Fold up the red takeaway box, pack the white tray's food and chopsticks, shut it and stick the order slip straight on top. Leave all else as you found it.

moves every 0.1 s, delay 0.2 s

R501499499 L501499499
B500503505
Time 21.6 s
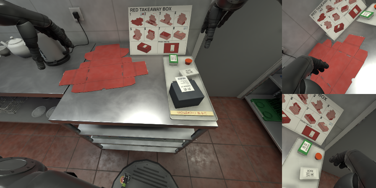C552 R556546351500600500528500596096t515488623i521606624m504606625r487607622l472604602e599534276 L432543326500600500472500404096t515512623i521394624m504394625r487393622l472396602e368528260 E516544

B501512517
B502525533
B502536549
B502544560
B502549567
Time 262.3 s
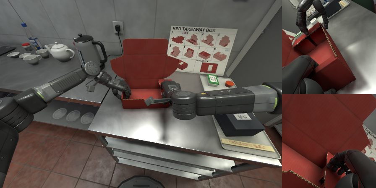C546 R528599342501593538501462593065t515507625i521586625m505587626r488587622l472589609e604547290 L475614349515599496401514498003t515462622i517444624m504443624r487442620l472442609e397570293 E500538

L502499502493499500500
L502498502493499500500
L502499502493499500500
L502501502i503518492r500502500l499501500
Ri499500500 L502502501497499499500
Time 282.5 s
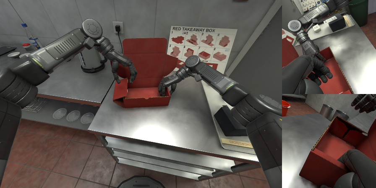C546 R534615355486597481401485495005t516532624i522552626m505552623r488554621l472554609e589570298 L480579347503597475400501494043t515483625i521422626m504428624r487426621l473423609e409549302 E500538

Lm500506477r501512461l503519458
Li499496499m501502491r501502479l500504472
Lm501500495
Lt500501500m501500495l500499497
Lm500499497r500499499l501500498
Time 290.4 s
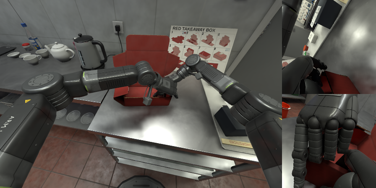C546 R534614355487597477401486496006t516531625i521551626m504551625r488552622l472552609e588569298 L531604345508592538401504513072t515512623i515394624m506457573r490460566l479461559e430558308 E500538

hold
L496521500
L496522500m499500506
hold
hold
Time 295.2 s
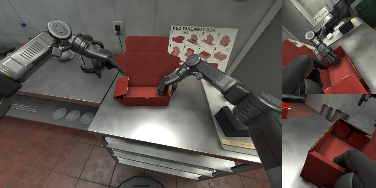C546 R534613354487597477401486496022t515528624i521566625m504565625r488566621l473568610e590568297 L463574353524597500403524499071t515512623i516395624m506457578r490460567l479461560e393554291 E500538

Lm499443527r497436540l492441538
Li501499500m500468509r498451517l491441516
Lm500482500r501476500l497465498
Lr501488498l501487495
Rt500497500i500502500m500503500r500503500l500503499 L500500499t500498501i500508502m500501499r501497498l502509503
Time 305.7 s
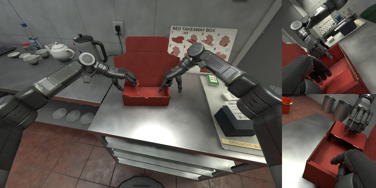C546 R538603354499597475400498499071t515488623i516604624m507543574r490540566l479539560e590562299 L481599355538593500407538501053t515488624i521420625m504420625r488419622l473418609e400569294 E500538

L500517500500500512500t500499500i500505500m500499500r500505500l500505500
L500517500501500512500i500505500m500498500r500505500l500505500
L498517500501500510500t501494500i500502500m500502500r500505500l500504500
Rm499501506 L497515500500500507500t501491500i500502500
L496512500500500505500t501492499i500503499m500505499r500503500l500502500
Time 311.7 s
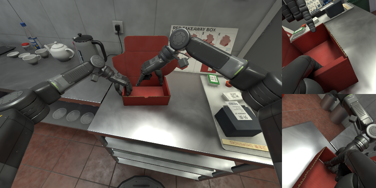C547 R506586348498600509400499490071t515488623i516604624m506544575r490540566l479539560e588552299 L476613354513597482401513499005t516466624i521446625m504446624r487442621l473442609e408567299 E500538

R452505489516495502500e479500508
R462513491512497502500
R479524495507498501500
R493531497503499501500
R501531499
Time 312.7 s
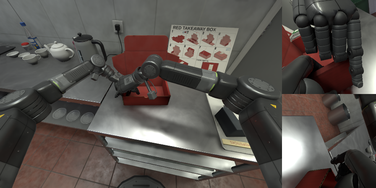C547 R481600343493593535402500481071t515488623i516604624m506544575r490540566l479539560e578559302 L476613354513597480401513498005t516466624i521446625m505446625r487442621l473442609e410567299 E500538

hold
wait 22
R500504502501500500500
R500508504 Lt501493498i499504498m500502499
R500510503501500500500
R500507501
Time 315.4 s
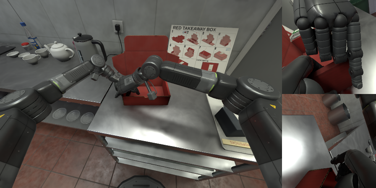C547 R481601344493593535402500482071t515488623i516604624m506544575r490540566l479539560e578559303 L476613354513597480401513498005t516466624i521446625m505446625r487442621l473442609e410567299 E500538

R501506499
R501509499
R501511499
R502514499e498503500
R502516499m499500503
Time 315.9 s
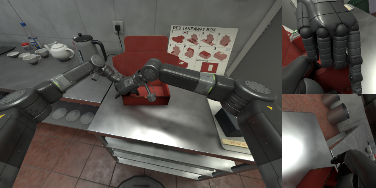C546 R480604345492593537402499482071t515488623i516604624m507543572r490540566l479539560e578561303 L476613355513597480401513498006t516466624i520445625m505445625r487442621l473442609e410567300 E500538

R503518499
hold
hold
hold
Rm500501506
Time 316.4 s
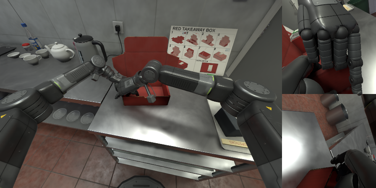C546 R480605346490592537402497482071t515488623i516604624m506543570r490540566l479539560e578562303 L476614355513597480401513498006t516466624i520445625m505445625r487442621l473442609e410568300 E500538

hold
R503516499m500501507
hold
Rm499501508
Rm499502508
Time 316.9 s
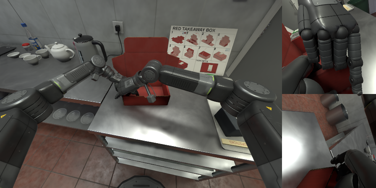C546 R480605346490592537402497481071t515488623i516604624m507543570r490540566l479539560e578562303 L476614355513597480401513498006t516466624i520445625m505445625r487442621l473442609e410568301 E500538

Rm499502509
Rm500502510
Rm500502510
Lt502494499i500503500
hold
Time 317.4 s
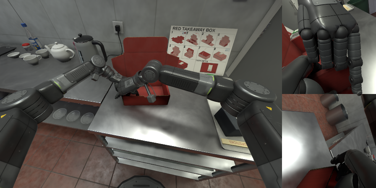C546 R480605346490592537402497481071t515488623i516604624m506543573r490540566l479539560e578562303 L476614355513597480401513498006t516466624i520446625m505445625r487442621l473442609e410568301 E500538

Rm499502508 Lt502492498i500503499
Rm499502507
hold
hold
R504518499m499501505
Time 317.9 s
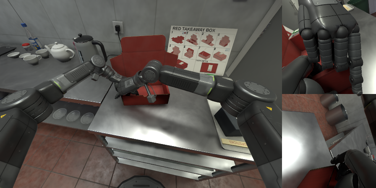C546 R480605346490592537402497481071t515488623i516604624m506544575r490540566l479539560e578562303 L476613355513597480401513498006t516467624i520446625m505446624r487442621l473442609e410568301 E500538

R505519499
R505520499
R505521499
Rm500500504
hold
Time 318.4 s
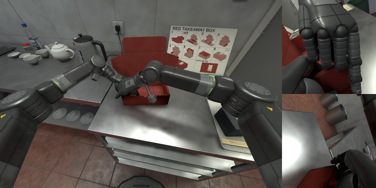C546 R480605346489592537402496482071t515488623i516604624m506544575r490540566l479539560e579562303 L476613355513597480401513498006t516467624i521446625m505446625r487442621l473442609e410568301 E500538

hold
Rm500500504
hold
Rm499500503
hold
R504521500499500495500
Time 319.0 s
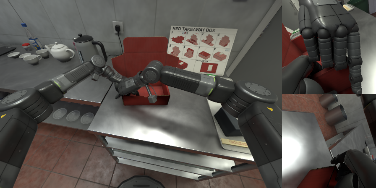C546 R480605346489592537402496481071t515488623i516604624m507543575r490540566l479539560e579563303 L476613355513597480401513498006t516466624i521446625m505446625r487442621l473442609e410568301 E500538

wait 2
Rm499501504
R504518499
R503511499
R502505499m500501503
R501498499
R500488499
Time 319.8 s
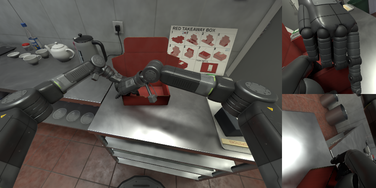C546 R481604346490592537402497481071t515488623i516604624m506543575r490540566l479539560e579562303 L476613355513597480401513498006t516466624i521446625m505445625r487442621l473442609e410567300 E500538

R499476499
R501465498m500500499
R506461498m500499498e502478500
R519465500m500499498
R539475503m500500498
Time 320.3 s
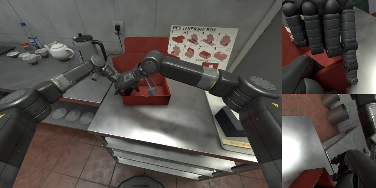C547 R481595345493593536402500481071t515488623i516604624m506544576r490540566l479539560e578557303 L476613355513597480401513499006t516466624i521445625m505445625r487442621l473442609e410567299 E500538

R555486506496501499500
R562493510488503499500
R562498513480505498500e520500491
R561502514475507497500e511499495
R561503515472508497500e503499499
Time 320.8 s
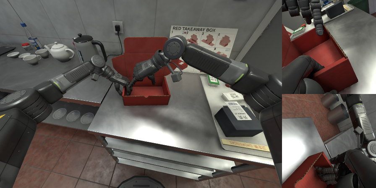C546 R503585348495596527401499484071t515488623i516604624m506544574r490540566l479539560e590553298 L476613355513597480401513498006t516466624i521445625m505445625r487442621l473442609e410567300 E500538

R561504515471508497500e495501502
R556506514474508497500e489500506
R544512510479506497500e486503507
R528515505486504498500e488506506
R514510502e492505504
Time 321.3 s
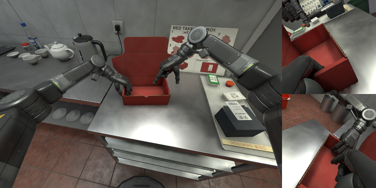C547 R532588353499599483400498498071t515488623i516604624m506544574r490540566l479539560e592553297 L476613355513597480401513498006t516466624i521445625m505445625r487442621l473442609e409567299 E500538

R504503500498500499500e495500502
hold
hold
R499499499
hold
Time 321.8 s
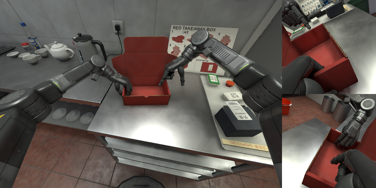C547 R538591354500597474400500500071t515488623i516604624m506544574r490540566l479539560e589554298 L476613354513597480401513498006t516466624i521445625m505445625r487442621l473442609e410567299 E500538

hold
R499500499
L499499498
hold
R500499499
L500499499
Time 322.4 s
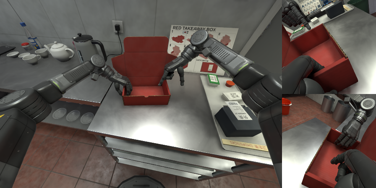C547 R537591354500597474400500500071t515488623i516604624m506544574r490540566l479539560e589554298 L476613354513597480401513498006t516466624i521445625m505445625r487442621l473442609e409567299 E500538

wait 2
Lt500495498i500502499m500502499
Lt500499500i500501500m500501500
Lt500501500i500499500m500499500r500499500l500499500
Lt500501500i500499500m500498500r500498500l500498500
Lt500502500i500498500m500498500r500497500l500497500
Lt500503500i500497500m500497500r500497500l500497500
Lt500506500i500492500m500492500r500494500l500492500
Lt500511500i500486500m500487500r500489501l499487500
Lt499512500i500486500m500486500r500489501l500487500
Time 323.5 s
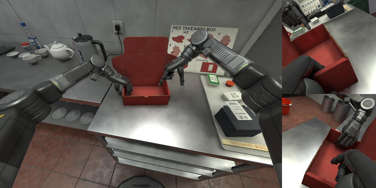C547 R537591354500597474400500500071t515488623i516604624m506544574r490540566l479539560e589554299 L476613354513597480401513498010t516468624i521443625m505443625r487440621l473439609e409567299 E500538

Lt499507500r500492500l500491500
Lr500496500
Lr500498500
hold
hold
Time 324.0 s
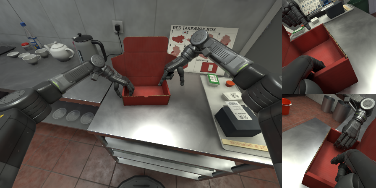C547 R537591354500597474400500500071t515488623i516604624m506544574r490540566l479539560e589554299 L476613354513597480401513498040t515481624i521426625m505426625r487426621l473423609e409567299 E500538

L500498499500499500500
L498495499502499500500
L497489499505499500500
L497475498509499500500
L499463497511499500500
L499457496510500501500e487478496
L498461497503501504500e498476501
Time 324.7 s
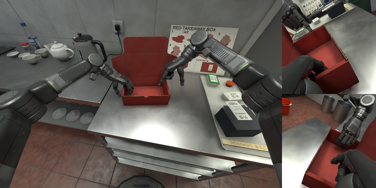C547 R537591354500597474400500500071t515488623i516604624m506544574r490540566l479539560e589554298 L475611354513598484401513498040t515481624i521426625m505426625r487425622l473423609e406566298 E500538

L495469499489502509500e521474513
L494477500479502512500
L496486500484501509500
L498494499493500504500
hold
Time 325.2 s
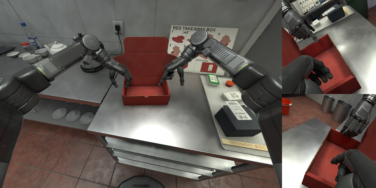C547 R538591354500597474400500500071t515488623i516604624m506544574r490540566l479539560e589554299 L473592354503598480400503499040t515481624i521426625m505426625r487425622l473423609e409554301 E500538

L499499498
hold
hold
hold
hold
hold
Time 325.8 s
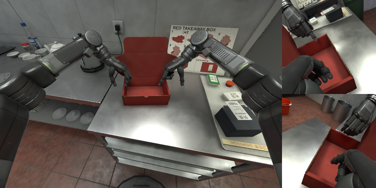C547 R538591354500597474400500500071t515488623i516604624m506544574r490540566l479539560e589554299 L472591354500597474400500499040t515481624i521426625m505426625r487425622l473423609e412553302 E500538

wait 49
R501486494501502500500 L500486498t500496500i500504500m499503500r500504500l500504500
R503474489502505500500 L498476495501499500500i500503500m500501500
R508473478505510501500 L492475486503495500500t501486498i500507499m500503500
R511483467507514501500 L486485476505490499500t500501500i500501500m500499500
R512489460508517502500 L482490470506487498500t500493499i500505499m500503500
R513488455509520502500e555498450 L480491465507485498500t499505501i500498500m500501500e447497463
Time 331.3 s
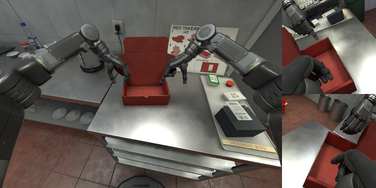C547 R538585351499597476400500504071t515488623i516604624m506544574r490540566l479539560e596552294 L472585352500597475400500498034t515477624i521429625m504428625r487429622l473427609e408550300 E500538

R515488449510523502500e554495440 L476490461508483498500
R517486443511525503500e552494429 L474489456509481498500
R517486438512526503500 L473488452510480498500
R513488446511522503500 L472488450510479498500
R506493468506513502500 L471488449510479498500
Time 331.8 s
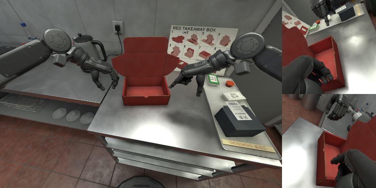C547 R545580331491599494407494537071t515488623i516604624m506544574r490540566l479539560e624551267 L462581337507599488404504473031t515476624i521430625m504430625r487429621l473427609e381549280 E500538

L477491458508482498500
L488495478
L497498494
hold
L501500500500500500500
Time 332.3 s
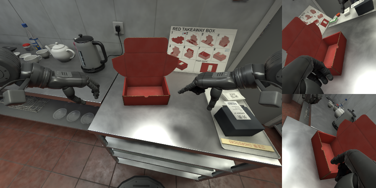C546 R549576316488599509420485558071t515488623i516604624m506544574r490540566l479539560e632551251 L449576317511599509419514444032t515477624i521430625m504429625r487429621l473427609e365549253 E500538

L500499499
hold
hold
hold
R501499500
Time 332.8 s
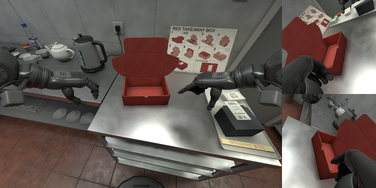C546 R549576316488599508419486558071t515488623i516604624m506544574r490540566l479539560e632551250 L449576316511599508419514444032t515477624i521430625m504429625r487429621l473427609e365549253 E500538

R502499500
hold
hold
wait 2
B499498504
B496490515
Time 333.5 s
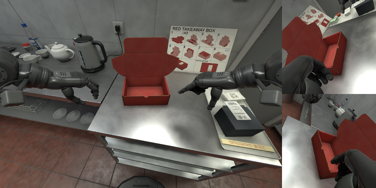C546 R549576316488599508419486557071t515488623i516604624m506544574r490540566l479539560e632551250 L449576316511599508419514444032t515477624i521430625m504429625r487429621l473427609e365549252 E500538

B492479531
B488469546
B486461557
B484455565
B484452570
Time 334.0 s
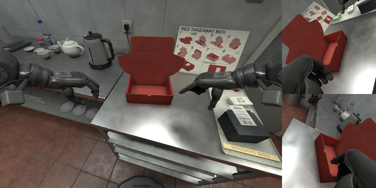C546 R550576316489599508419486558071t515488623i516604624m506544574r490540566l479539560e634551249 L450576316512599508419514444032t515477624i521430625m504429625r487429621l473427609e366549252 E500538

B484453570
B485457565
B487463556
B489470545
B492479531
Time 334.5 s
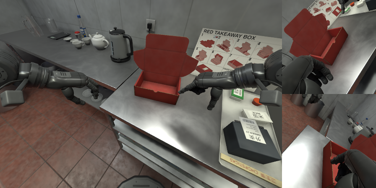C546 R549576316488599508419486557071t515488623i516604624m506544574r490540566l479539560e630551249 L449576316511599508419514444032t515477624i521430625m504429625r487429621l473427609e363549257 E500538

B496490514
hold
hold
hold
hold
